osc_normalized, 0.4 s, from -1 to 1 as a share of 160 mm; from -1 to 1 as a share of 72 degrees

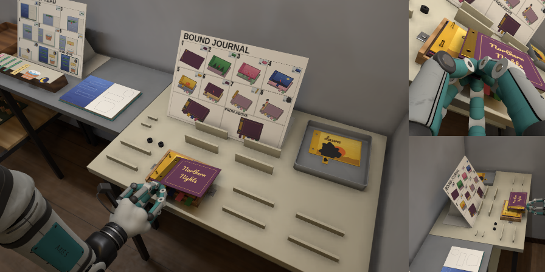R 495 300 73, 90 39 -17, 32 -89 -34, 3, tips 0 -10 144, 5 -2 145, 5 9 145, -5 7 144, -10 -3 145. Base. Camera 346 -121 703, 41 56 -72, 78 -62 -3

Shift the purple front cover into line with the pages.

[0.001, 0.019, 0.000, 0.024, 0.005, 0.000, 0.62, 0.000, 0.000, 0.000, 0.000, 0.000, 0.000, 0.000, 0.000, 0.000, 0.000, 0.000, 0.000, 0.000, 0.000, 0.000, 0.000, 0.000, 0.000]
